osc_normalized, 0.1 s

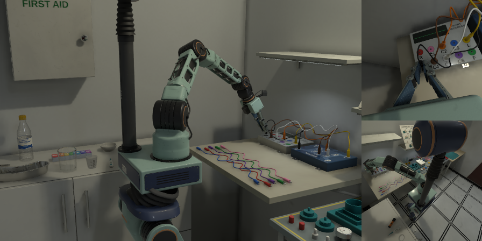R 684 324 83, 54 0 -84, -1 -100 -1, 10. Base. Camera -482 -1178 555, 41 88 -23, 91 -42 0

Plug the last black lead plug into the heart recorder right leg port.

[-0.002, -0.006, -0.034, 0.000, 0.000, 0.000, 1.00, 0.000, 0.000, 0.000]
